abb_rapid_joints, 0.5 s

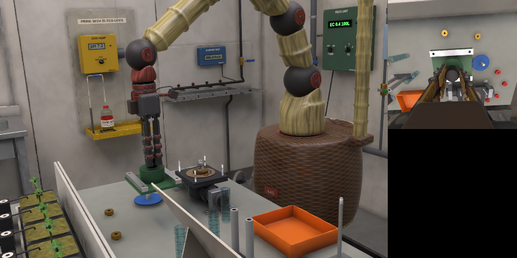R joints 3 20 25 81 0 55 8, 654 -35 200, -2 0 -100, -21 -98 0, 32. Torso joints 269. Camera 1183 867 513, -59 -78 -23, -79 61 -5
MoveAbsJ [3.3,19.6,25.3,81.0,0.1,54.7,8.5], vmax, fine, tool0;
g_MoveTo 31.7;
Set_torso [269.4];

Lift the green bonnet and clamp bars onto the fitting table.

MoveAbsJ [3.3,25.6,29.8,80.6,0.2,44.2,8.4], vmax, fine, tool0;
g_MoveTo 22.3;
